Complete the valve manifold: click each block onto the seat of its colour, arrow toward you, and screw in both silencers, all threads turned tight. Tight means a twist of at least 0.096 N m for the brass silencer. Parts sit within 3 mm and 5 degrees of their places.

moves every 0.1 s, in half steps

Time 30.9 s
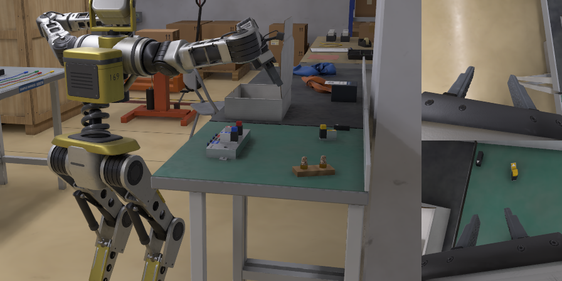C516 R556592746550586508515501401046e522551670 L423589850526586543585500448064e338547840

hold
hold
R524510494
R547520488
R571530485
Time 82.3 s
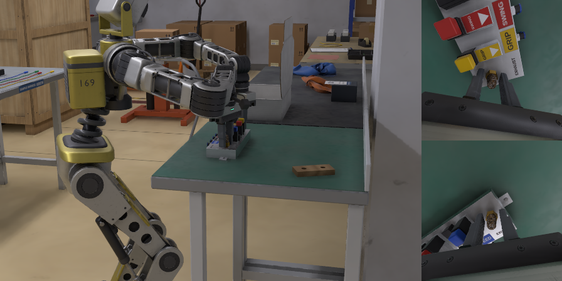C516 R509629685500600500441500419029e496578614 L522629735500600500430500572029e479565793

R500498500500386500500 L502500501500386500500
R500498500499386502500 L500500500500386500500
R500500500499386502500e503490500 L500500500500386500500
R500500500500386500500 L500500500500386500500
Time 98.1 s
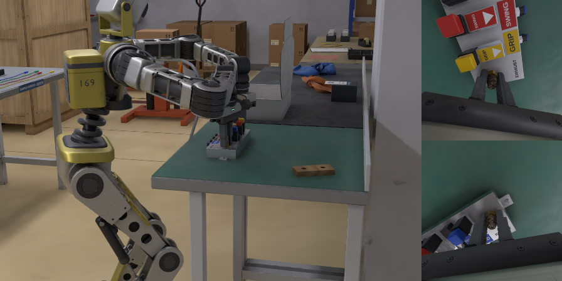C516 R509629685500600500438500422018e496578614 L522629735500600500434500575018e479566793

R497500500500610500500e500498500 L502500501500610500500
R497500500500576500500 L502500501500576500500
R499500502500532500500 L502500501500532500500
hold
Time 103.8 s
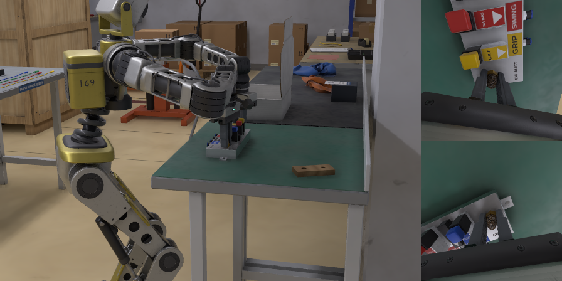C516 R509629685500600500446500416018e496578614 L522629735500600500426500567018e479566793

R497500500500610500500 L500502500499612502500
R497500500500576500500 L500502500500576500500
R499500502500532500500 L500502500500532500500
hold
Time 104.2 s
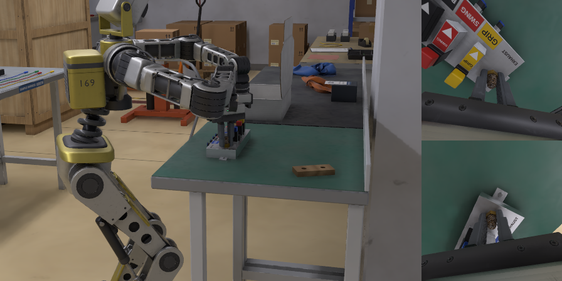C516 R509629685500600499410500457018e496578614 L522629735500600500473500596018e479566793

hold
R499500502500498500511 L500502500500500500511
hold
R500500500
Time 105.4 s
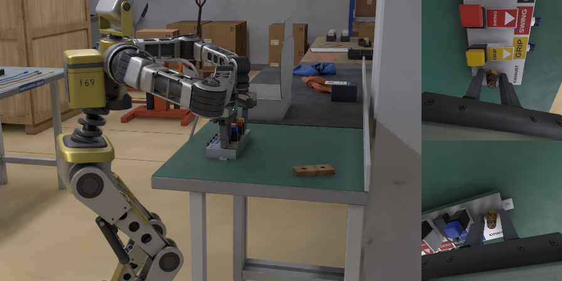C516 R509630685500600500479500402029e496578614 L522629735500600500407500537029e479565793

R500500500500386500500e502492501 L500500500500386500500
R500500500500386500500 L500500500500386500500
R500500500499386502500 L500500500500386500500
R500500500499386502500 L500500500500386500500e500492500
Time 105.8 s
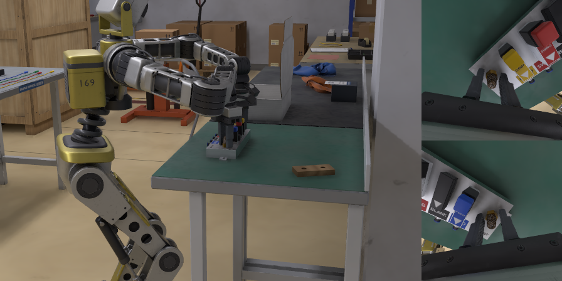C516 R509630685500600499559500419029e496577614 L522629735500600500410500456029e479565793

R500500500500386500500 L500500500500386500500
R500500500500386500500 L500500500500386500500
R500500500500386500500 L500500500502386501500
R500500500500386500500 L500500500502386501500
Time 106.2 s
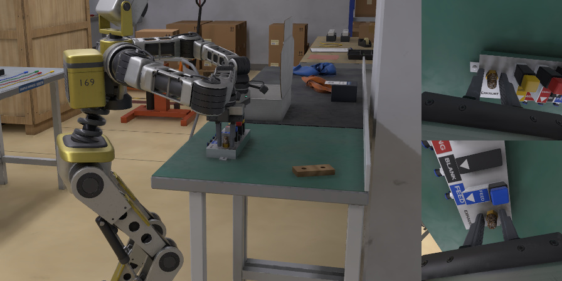C516 R509630685500600499599500490029e496576614 L522629736500600500473500404029e479564793

R500500500500386500500 L500500500500386500500
R500500500499386502500e503490500 L500500500500386500500
R500500500499386502500 L500500500500386500500
R500500500500386500500 L500500500500386500500e501486496
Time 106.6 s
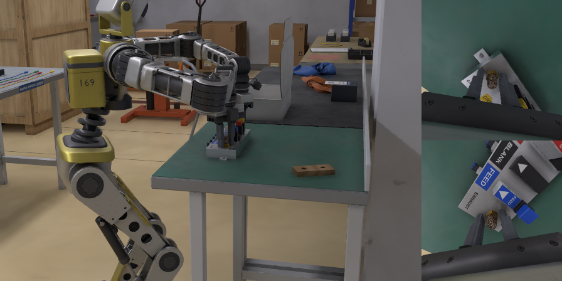C516 R509630685500600499574500567029e496575614 L522630736500600500554500416029e479563793

R500500500500386500500 L500500500502386501500
R500500500499388502500 L500498500502390501500
R500498500499424502500 L500500500500424500500
R500500500500468500500 L500500500500468500500
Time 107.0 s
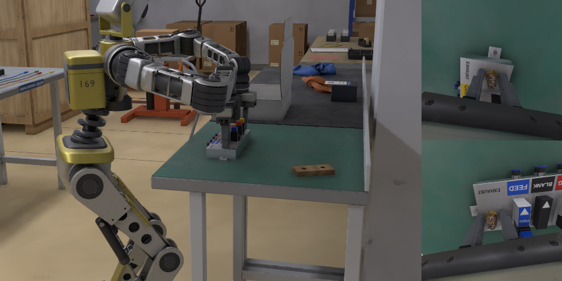C516 R509630685500600499514501599029e496575614 L522629735500600500595500469029e479561792

hold
R500500500500500500471 L500500500500500500471
hold
hold
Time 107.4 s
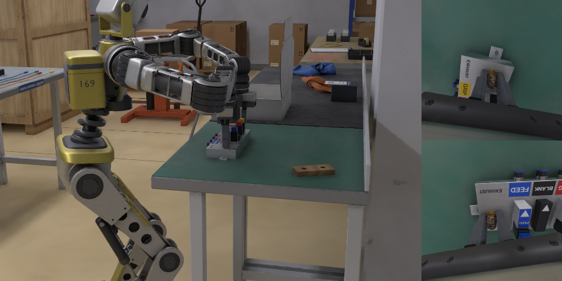C516 R509630685500600499507501600018e496575614 L522629735500600500597500476018e479561792

hold
R500500500500504500500 L500500500500504500500
R500500500500534500500e500496500 L500500500500534500500
R500500500500574500500 L500500500500574500500
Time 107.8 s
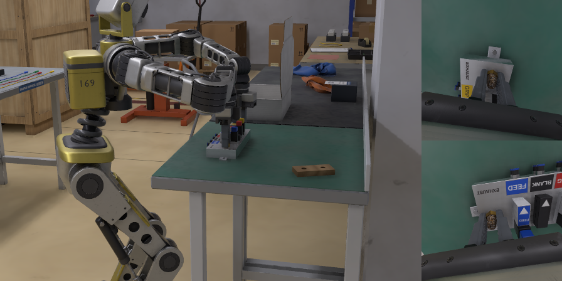C516 R509630685500600499524501597018e496575614 L522629735500600500591500459018e479561792

R500500500500598500500 L500500500500598500500
R500500500500604500500 L500500500500604500500
R500500500501604498500 L500500500498606499500
R500500500501604498500e498498499 L500500500498604499500
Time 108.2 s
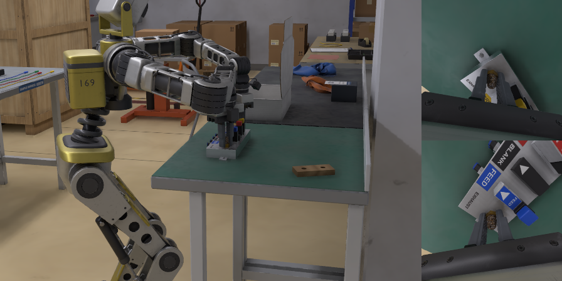C516 R509630685500600499584500554018e496576614 L522629735500600500538500407018e479562793

R501500498500606500500 L500500500500604500500
R500500497500606500500 L500500500500604500500
R498500499501604498500 L500500500500604500500
R498500499500604500500 L500500500500604500500
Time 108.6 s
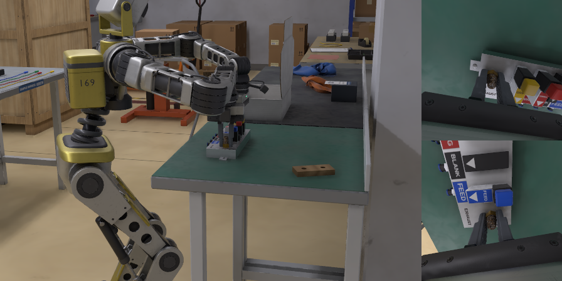C516 R509630685500600500599500489018e496576614 L522630735500600500473500404018e479563793

R498500499500604500500 L500500500500606500500
R498500499498604499500e502498501 L500500500499606502500
R498500499498604499500 L500500500499604502500
R498500499500604500500 L500500500500604500500
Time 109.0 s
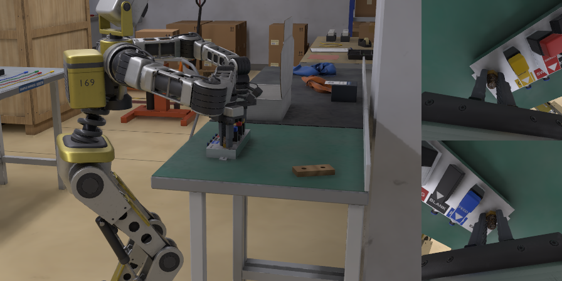C516 R509630685500600500557500418018e496576614 L522630735500600500409500459018e479564793

R498500499500604500500 L500500500498604499500
R498500499500606500500 L500500500499604502500
R498500499500606500500 L500500500499604502500
R497500500498604499500 L500500500500604500500
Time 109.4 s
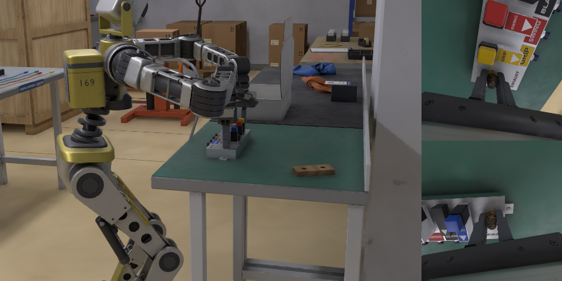C516 R509630685500600500492500400018e496578614 L522630735500600500403500524018e479565793

R497500500498604499500e503498503 L500500500500604500500
R497500500500602500500 L500500500499604502500
R497500500500588500500 L500500500500590500500
R497500500500570500500 L500500500500570500500
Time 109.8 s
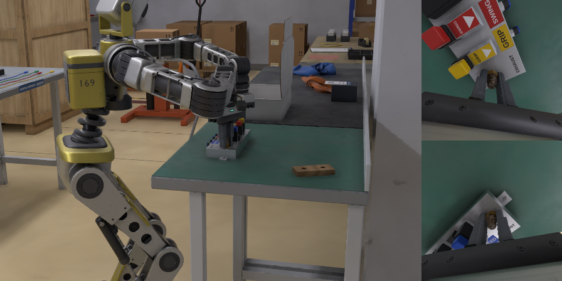C516 R509630685500600499425500434018e496578614 L522630735500600500448500586018e479566793

R499500502500554500500 L500500500500554500500
R499500502500544500500 L500500500500544500500
R500500500500530500500 L500500500500530500500
R500500500
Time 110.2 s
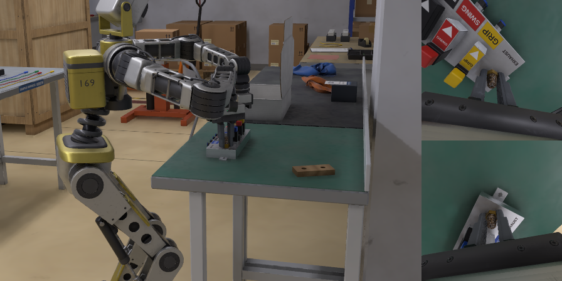C516 R509630685500600500411500455019e496578614 L522630735500600500471500596019e479566793

hold
hold
R500500500500504500510 L499500502500504500510
hold
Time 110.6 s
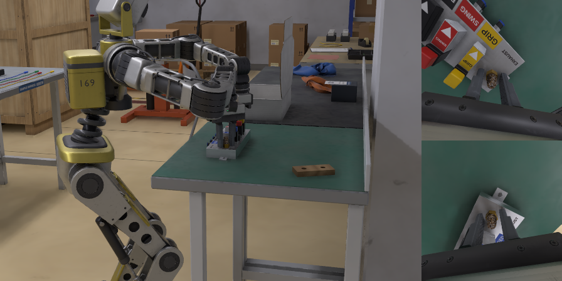C516 R509630685500600499410500456029e496579614 L522630736500600500472500596029e479566793

R500500500500502500500
hold
R498490499 L500490500
R500464500 L500466500
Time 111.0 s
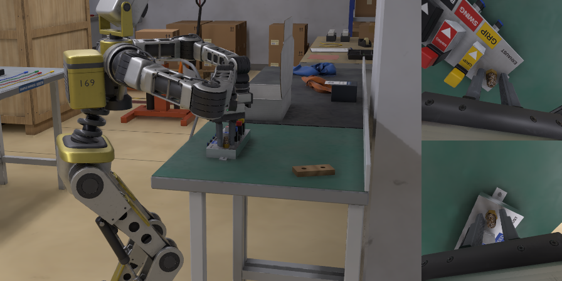C516 R509628685500600499410500456029e496578614 L522628736500600500473500596029e479566793

R504436498501500496500 L500436503
R508412497499500489500 L502412510500500494500
R514396491499500483500 L506406524499500483500
R524390484500500476500 L510414543498500472500
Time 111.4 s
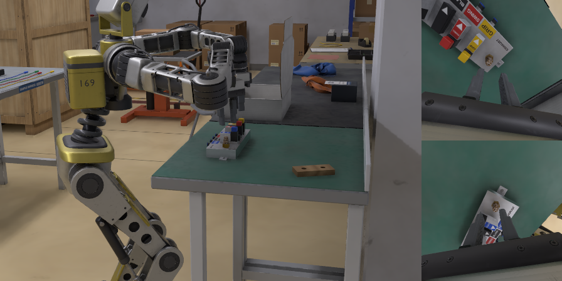C516 R511608683510600499410509456029e497572615 L523610739508600499473503596029e477557797

R536398473499500470500e490456484 L511432560499500465500
R554412459498500469500 L511452573497500463500
R571436445499500470500 L512468577498500466500
R584468438501500472500 L512482574499500470500
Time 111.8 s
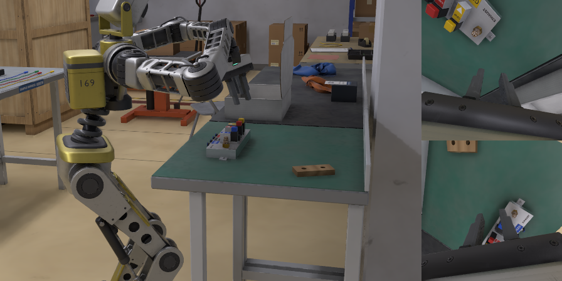C516 R524592674532595499415528456029e493565610 L525601755534594498475512596029e467552814

R583498435500500476500 L509492566498500477500
R570520444499500483500 L504498554498500487500e462500541
R550534461499500489500 L504500538500500494500e476500524
R527540478 L503500518e491498508
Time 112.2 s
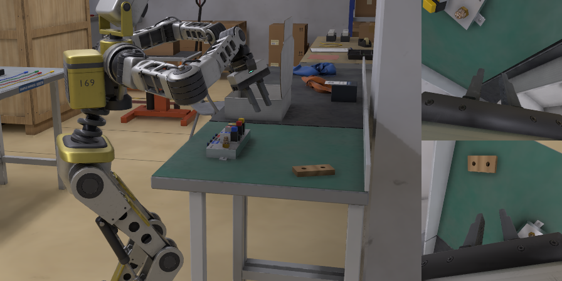C516 R536595664541591499418537456029e483566602 L526600764542591497476515596029e459552823

R509534492 Le499500502
R501520498
hold
hold
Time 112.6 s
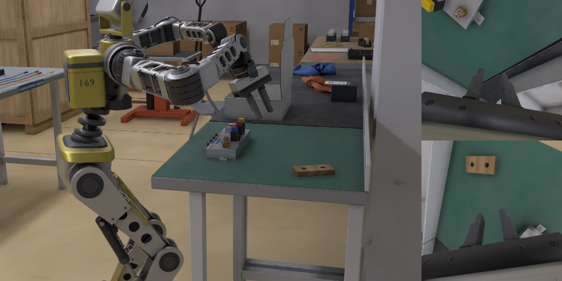C516 R537600663542591499418537456029e481567601 L526600765542591497476514596029e459552824

hold
hold
hold
hold
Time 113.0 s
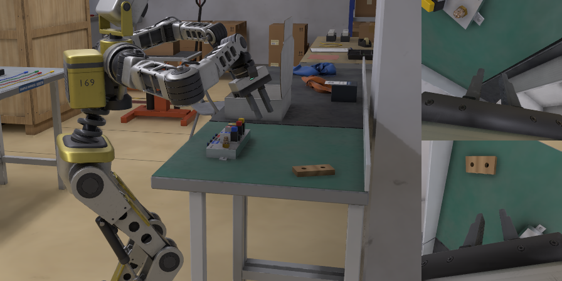C516 R537600663542591499418537456029e481567601 L526600765542591497476514596029e459552824

hold
hold
hold
hold
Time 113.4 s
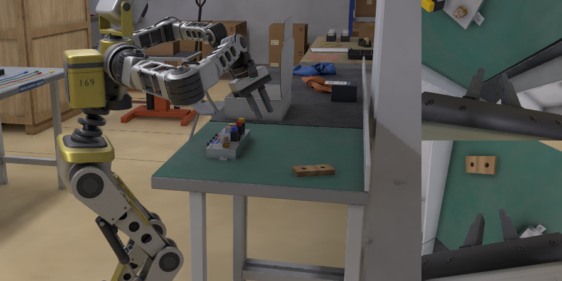C516 R537600663542591499418537456029e481567601 L526600765542591497476514596029e459552824

done
